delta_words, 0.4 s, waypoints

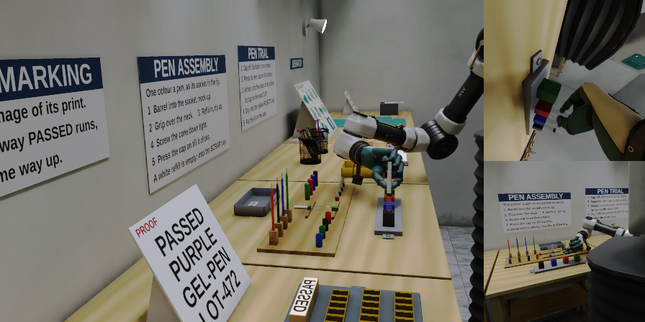R 350 322 1212, -22 30 -93, 97 -7 -25, 0, tips 15 36 124, 16 57 126, 7 44 63, -10 42 56, -22 42 50. Base. Camera 394, -1 20 98, 100 5 0

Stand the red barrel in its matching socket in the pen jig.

R down 8 tipaway 0 open 1t501508498i502492497m500500500r499500501l500500500 B500500500
